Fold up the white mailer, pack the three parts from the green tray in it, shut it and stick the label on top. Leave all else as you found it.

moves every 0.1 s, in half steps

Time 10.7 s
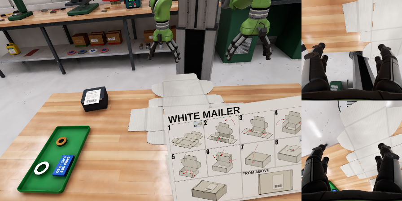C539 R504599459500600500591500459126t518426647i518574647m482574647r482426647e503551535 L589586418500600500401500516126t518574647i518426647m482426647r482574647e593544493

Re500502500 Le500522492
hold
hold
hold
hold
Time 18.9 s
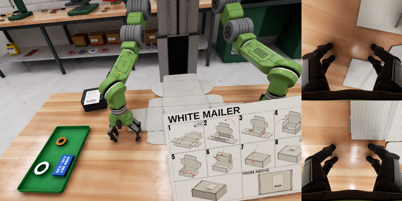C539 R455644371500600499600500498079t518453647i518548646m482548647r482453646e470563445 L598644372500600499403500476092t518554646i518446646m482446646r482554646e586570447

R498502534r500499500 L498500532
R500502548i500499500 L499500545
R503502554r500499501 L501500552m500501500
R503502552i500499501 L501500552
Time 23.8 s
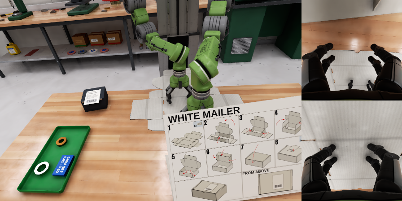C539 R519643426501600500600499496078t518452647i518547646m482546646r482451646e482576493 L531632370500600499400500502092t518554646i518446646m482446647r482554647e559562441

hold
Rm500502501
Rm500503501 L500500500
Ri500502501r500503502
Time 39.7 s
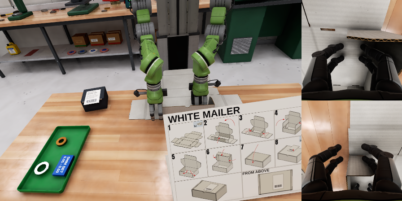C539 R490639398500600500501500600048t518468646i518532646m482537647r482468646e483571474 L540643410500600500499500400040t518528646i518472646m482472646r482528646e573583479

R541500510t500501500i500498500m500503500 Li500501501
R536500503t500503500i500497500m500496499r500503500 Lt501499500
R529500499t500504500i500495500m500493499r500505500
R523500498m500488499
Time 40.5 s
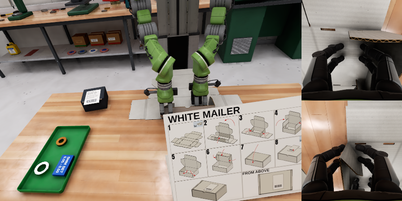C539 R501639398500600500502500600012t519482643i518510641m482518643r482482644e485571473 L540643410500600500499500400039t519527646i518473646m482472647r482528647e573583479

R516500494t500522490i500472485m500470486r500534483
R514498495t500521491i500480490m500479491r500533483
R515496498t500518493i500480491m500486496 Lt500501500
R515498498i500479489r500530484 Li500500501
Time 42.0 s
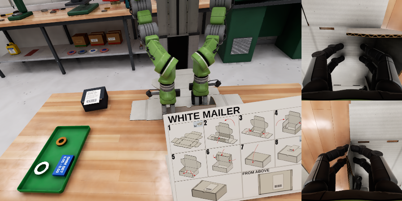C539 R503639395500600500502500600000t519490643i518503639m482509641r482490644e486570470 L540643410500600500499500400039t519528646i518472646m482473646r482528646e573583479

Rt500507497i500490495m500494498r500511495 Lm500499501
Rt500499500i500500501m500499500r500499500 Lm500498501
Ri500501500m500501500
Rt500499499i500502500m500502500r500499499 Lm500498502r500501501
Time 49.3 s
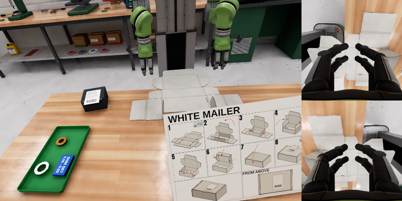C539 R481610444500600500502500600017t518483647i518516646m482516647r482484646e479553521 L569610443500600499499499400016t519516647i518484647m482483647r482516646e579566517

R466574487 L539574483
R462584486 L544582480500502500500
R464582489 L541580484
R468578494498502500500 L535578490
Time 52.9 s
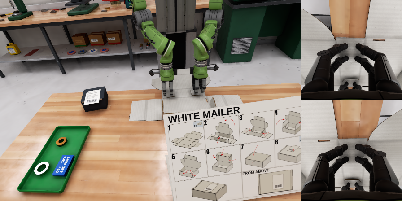C539 R505642442500600499502501600017t518483647i518516646m482516645r482484645e479564512 L547641441500600499498499400018t519517647i518483647m482484646r482516646e578573511

Rm500501502r500499502 L500510502m500499501
hold
Lr500501501
R500492502m500501502r500498502 L501490502
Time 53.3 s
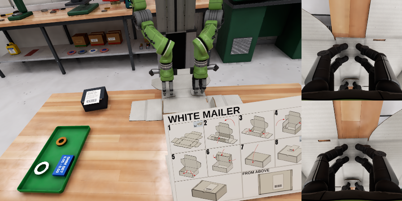C539 R505641442501600499502501600017t518483647i518516646m482516646r482485646e479564513 L547642441499600499498499400018t519517647i518483647m482484646r482516646e578573511

R494450500 L504450499
R487416495 L512416493
R475410494m500500499 L521410491
R459428490r500501499 L536426486r500499500
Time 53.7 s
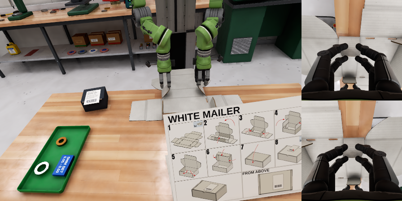C539 R502626440500600500502500600017t518483647i518516646m482517647r482482648e478560514 L550626439499600500498500400018t519517647i518483647m482483647r482517647e578571511

R439450481 L557450477
R423474470 L576474468
R412492465 L588494462
R406506462 L591508457
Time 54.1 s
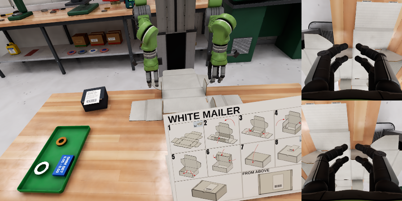C539 R485622434501600500502500600017t518483647i518516646m482517647r482484647e479558512 L567622432499600500498500400018t519517647i518483647m482483647r482516647e577570508

R407518460 L589518456
R411530459 L585530455
R415540460 L582540454
R417546461 L580546454
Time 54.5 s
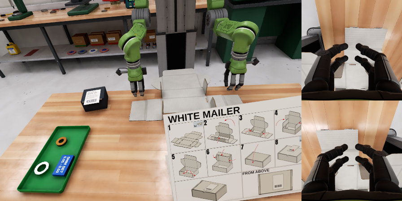C539 R468627426501600500502499600017t518483647i518516646m482517647r482484647e478559502 L583628423499600501498501400018t519517647i518483647m482483647r482516647e578570500

R420550459 L579548456
R420552457 L579550456
R420550457 L578550453
R436546467 L561546462
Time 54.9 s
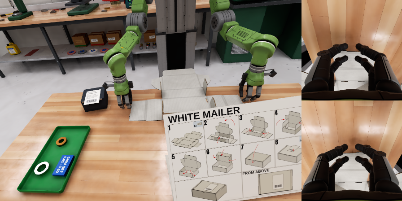C539 R449640416501600501503499600017t518483647i518516646m482517647r482484647e472561490 L601640412499600501498501400018t519517647i518483647m482483647r482516647e583570488

R471536483 L528538480
R500524498 L499526498
R514512503 L486510505
R516502504 L484502504
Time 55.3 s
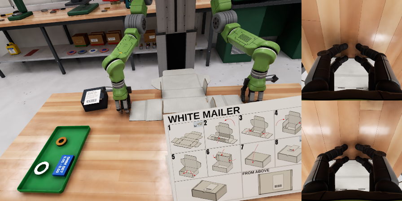C539 R449644415500600500502500600017t518483647i518516646m482517646r482484646e471562486 L601644411500600500498500400018t519517647i518483647m482483647r482516647e584570485

R518504502 L483502502
R516502500r500499500 L484500500r500501500
R516498500m500499500 L484498500
R516492502 L483492502
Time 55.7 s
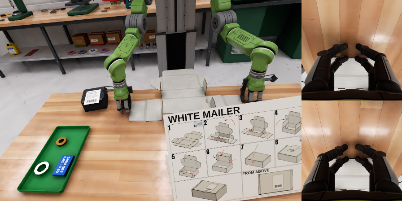C539 R449643414498600500502500600017t518483647i518516646m482517646r482484646e471562487 L601644410502600500498500400018t519517647i518483647m482484647r482516647e583570485

R517484504 L482482506
R521474505 L480474507
R525466506 L476468506
R534464504m500500501 L467462506m500499500
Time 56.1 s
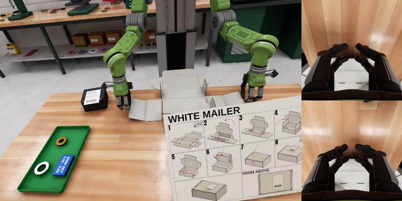C539 R450637415498600499502501600017t518483647i518516646m482516646r482483646e472561488 L600637411502600499498499400018t519517647i518483647m482484646r482517646e583569486

R542464504 L459460506
R553466503 L447464505
R565472502m500501501 L436472507
R578486503r500500501 L426486506m500499501
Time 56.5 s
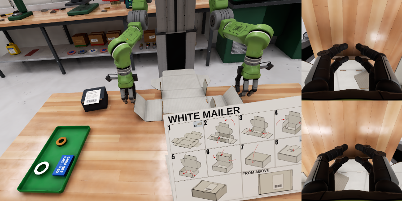C539 R458628414499600499502501600017t518483647i518516646m482516646r482483646e474559490 L592628411501600499498499400018t519517647i518483647m482484645r482517646e581568487

R582504502 L424504506r500500501
R580522503m500501502e517502506 L424520506m500498502
R573536504 L432522501
R561550505m500501503 L439522497m500499501
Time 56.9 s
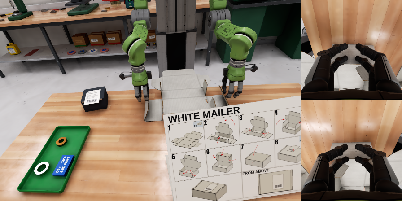C539 R476627414501600499502501600017t518483647i518516646m482516646r482483646e478558491 L576630412500600500498500400018t519517647i518483647m482483647r482517647e577569489

R549566504 L445538499
R537554499r500500501 L454542501
R520536501r500501500 L474534504
R509520504 L490520506m500501500
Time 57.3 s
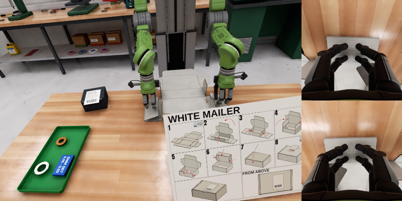C539 R482638414500600500502500600017t518483647i518516646m482517648r482483647e480561490 L568638411500600500498500400018t519517647i518483647m482483647r482517647e575570488

Rm500499499 Lm500501499
L501502504
hold
Lr500499500
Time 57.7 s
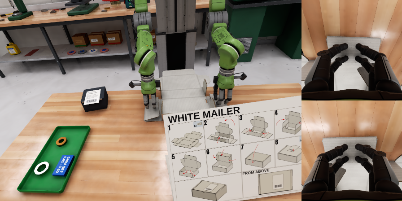C539 R482639414500600500502500600017t518483647i518516646m482516647r482484647e480562490 L568639412500600500498500400018t519517647i518483647m482484646r482517647e575570489

Rr500500499
hold
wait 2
R501500504m500500499 L501500504
hold
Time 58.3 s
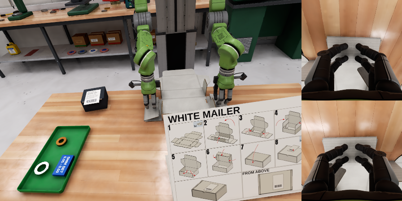C539 R482639414500600500502500600017t518483647i518516646m482516647r482484646e480562490 L568639412500600500498500400018t519517647i518483647m482483646r482517647e576570489

hold
Rm500501500
Rr500500501 Lr500499499
R500494502 L501496502
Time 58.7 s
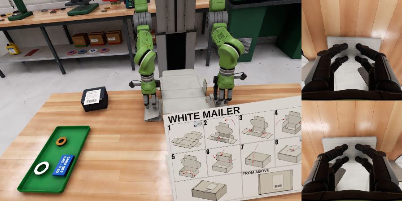C539 R482639414500600500502500600017t518483647i518516646m482516646r482484646e480562490 L568639412500600500498500400018t519517647i518483647m482484646r482516646e576570489

R495462503m500500501r500499501 L504462501
R489424501 L510424500
R475416502 L525414500r500501501
R460428502 L541428502
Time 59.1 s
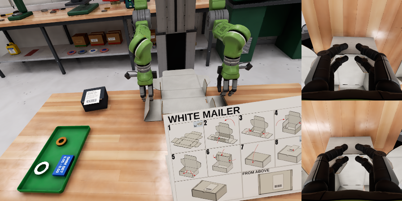C539 R479625415500600500503500600017t518483647i518516646m482516647r482483647e479559492 L572625412500600500498500400018t519517647i518483647m482484646r482516646e576568489

R437454503 L562454499
R419476502 L579476497
R419504502 L579502497
R432522501 L568524499
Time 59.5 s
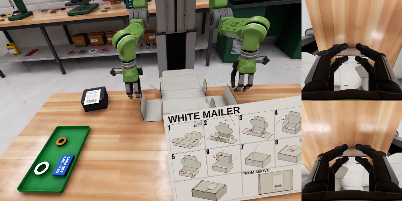C539 R463622415501600500502500600017t518483647i518516646m482516647r482483647e476557491 L587622411499600500498500400018t519517647i518483647m482484646r482517647e579567488

R458548504 L541548500
R485564502 L516564502
R508574502 L493572504
R522572501 L479570503
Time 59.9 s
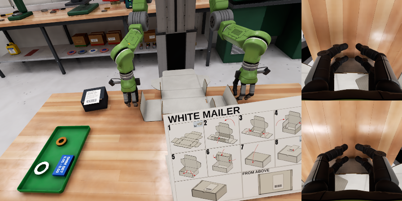C539 R461636415500600500502500600017t518483647i518516646m482516647r482483647e475560490 L590636412500600501498501400018t519517647i518483647m482484646r482517647e580569488

R529560501 L470562503
R531548501 L470548503
R524528502 L476528504
R518510502 L483510504
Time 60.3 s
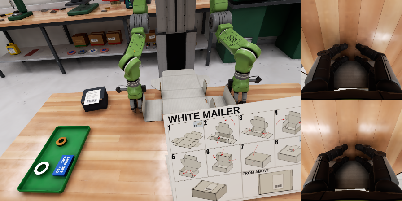C539 R466644414500600500502500600017t518483647i518516646m482516647r482484647e476563489 L584644412500600500498500400017t519517647i518483646m482484646r482516647e579570488

R516504504 L484502504
R516502504m500501500 L485502502
R512498503 L489498501
R510494502m500502500 L493492502
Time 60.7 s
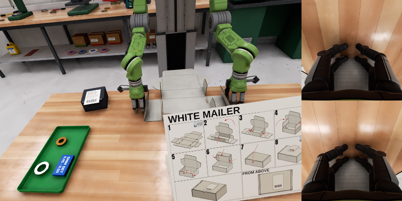C539 R468644415499600500503500600017t518483647i518516646m482515646r482484647e476563489 L582644412501600500498500400017t519517647i518483646m482483646r482516646e579570488

R510482502 L493482502r500501500
R510470502r500499500 L491470504
R514462503 L484462504r500502500
R519456505m500502501 L478456505
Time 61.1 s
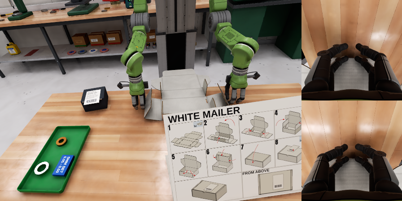C539 R469638414499600499503501600017t518483647i518516646m482516646r482484646e477562490 L581638412501600500498500400017t519517647i518483646m482484646r482516646e578570489

R530452503 L468452504m500500501
R543450502 L458448502m500499501
R559454502m500503501e512482501 L441454504r500501501e495498497
R567466502 L433464504e486498497
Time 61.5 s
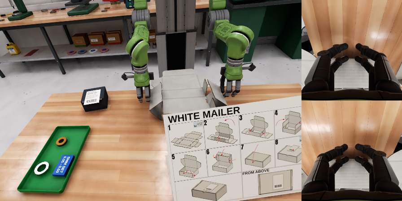C539 R478627414499600499503501600017t518483647i518516646m482516646r482484646e478559492 L573627412501600499498499400017t519517647i518483646m482484646r482516646e577569489

R549484502e509494498 L451482504e490494498
R522498503r500498501 L479498503
Lm500498501
Rm500503502 Lr500502501
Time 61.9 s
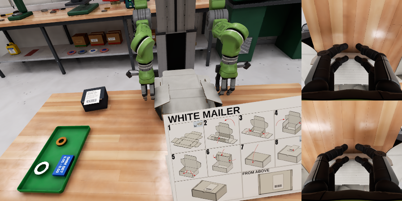C539 R482625414500600499502501600017t518483647i518516646m482516646r482484646e480558491 L568625412500600500498500400017t519517647i518483646m482484646r482516646e576568489

Rm500504502
R492494506502496500500r500498502 L508492502500506500500t500505500i500495500m500492502r500508501
R469466509502484500500 L528462497500516500500t500511500i500489500m500485501r500516501
R455444515500472500500m500502501r500499501 L535434492500526500500t500515500i500484500m500481500r500522500
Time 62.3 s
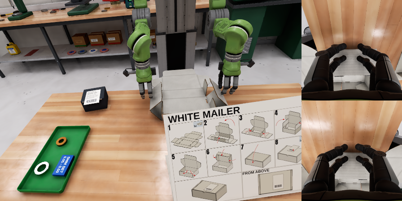C539 R479622415500600500497500600017t518483647i518516646m482519648r482482648e479557492 L571622411500600500492500400026t519521647i518479646m482478648r482522647e576567488

R457440531500466500500m500498499 L517430496500532500500t500516500i500483500m500484499r500520499
R472454547500464500500t500505500i500496500m500492499r500507499 L492442500502536499500r500510499
R487470552502464500500r500508499 L466458498502538499500r500503500
R498486557504464501500t500505500i500496500 L446476493504538501500m500499500r500499500
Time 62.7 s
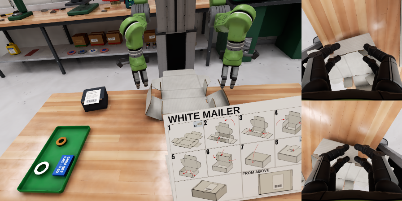C539 R473612424500600500469500595010t518488647i518514646m482513647r482488647e478554500 L568609410500600501464501407058t519537647i518463646m482462647r482539647e576563485

R506498559504464499500t500505500i500495500m500494500r500506499 L435492490503538503500
R510502560504464499500t500505500m500495500r500506500 L429498488503538503500r500499500
R514502561504464499500t500505500i500495500m500495500r500505500 L426500490504538501500
R513504563505464497500t500505500i500495500m500494500r500505500 L426498490504538501500
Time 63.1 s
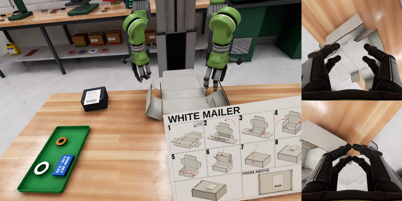C539 R475612437500600503444498583000t518493647i518509647m482508647r482493647e479552511 L553609407500600505439504421058t519537647i518463646m482463647r482538647e571560480

R513504563505462497500i500495500 L426498492503538503500
R514504561504462499500t500502499i500497499m500495498r500505498 L426498492503538503500
R516506560504464499500t500507497i500491496m500490495r500511495e500500548 L426500490503538503500
R517510554503466495500t500505498i500494498m500493497r500507497e500506541 L433506489503538503500
